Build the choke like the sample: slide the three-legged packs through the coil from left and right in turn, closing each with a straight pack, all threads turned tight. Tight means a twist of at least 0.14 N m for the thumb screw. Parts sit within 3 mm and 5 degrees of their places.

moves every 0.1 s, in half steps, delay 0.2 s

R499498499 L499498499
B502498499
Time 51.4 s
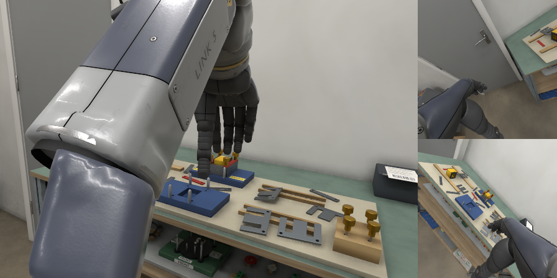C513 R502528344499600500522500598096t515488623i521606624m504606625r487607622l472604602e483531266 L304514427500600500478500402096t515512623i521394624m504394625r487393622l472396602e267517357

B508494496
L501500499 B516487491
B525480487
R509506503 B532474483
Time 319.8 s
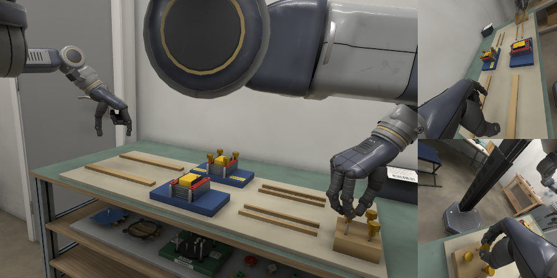C513 R568557366498600505402499479011t516531624i523555625m506559625r491540560l479539555e572497301 L428546455500600500402500479046t515495625i515412626m507457574r490460566l478461560e341499404

R498468496
R499480498
R499488498r499501499l500501499
R499494498
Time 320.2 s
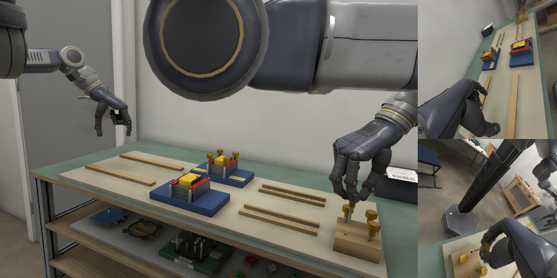C513 R568549365498600505402499479011t516531624i523554625m506559625r491541557l479540552e572493301 L427546455500600500402500479046t515495625i515412626m507457574r490460566l478461560e341499404

hold
Rr500501499l500501499
hold
R497498499
R491494505500504500500
R481488512500508500500
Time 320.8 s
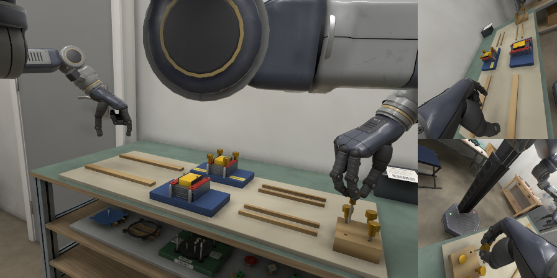C513 R568548365498600505402499479011t516531624i523554625m506559625r490542556l478542551e572492301 L427546455500600500402500479046t515495625i515412626m507457574r490460566l478461560e341499404

R463482524498516501500
R444474536498524501500e502492508
R427470550498530501500e502484512 Le501494502
R413468562498538501500t499515495m500491496r500501500e503482519
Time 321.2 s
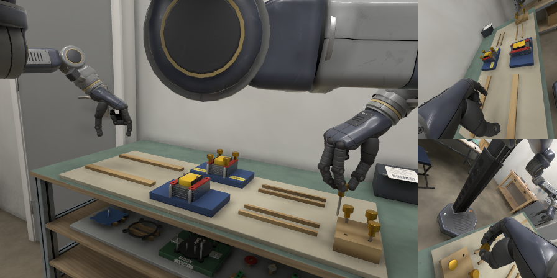C513 R562545370498600504401498488011t516531624i523554625m506559625r490542556l478542551e572492301 L428546455500600500402500479046t515495625i515412626m507457574r490460566l478461560e341499404

R405470568498542501500e504488525
R402474567498542501500t500517495i499494498m500490496e504484529
R404480567498542501500t500519494m499488495e503476537
R405486568498542501500t500520493i499493497e503474548
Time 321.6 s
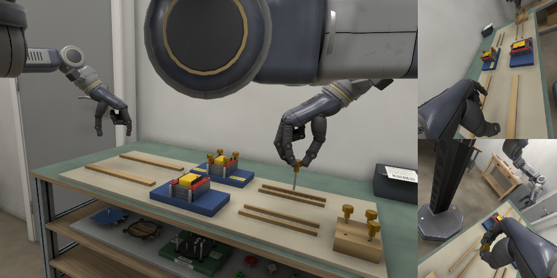C513 R542539384498600502402498517010t515531624i523554625m506560625r490543556l478542551e573488305 L427545455500600500402500479046t515495625i515412626m507457574r490460566l478461560e341499404

R403490569500542500500m499487494e500468556
R403496569500542500500
R403502569500542500500e493478581
R403506569500544500500e487482591
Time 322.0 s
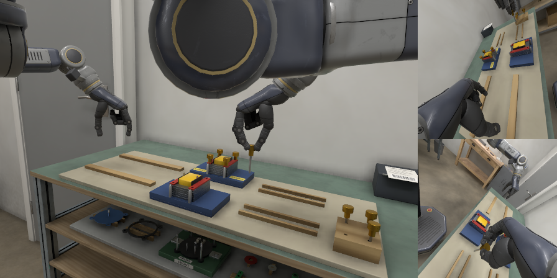C513 R521536399499600500412499548009t515533624i524553624m506560626r490543556l478542551e573482316 L427546455500600500402500479046t515495625i515412626m507457574r490460566l478461560e341498404

R405514568500544500500e475474602
R407520565500540500500e459456607
R421526555500534500500e450452599
R439528543502528499500i498495498m500486493
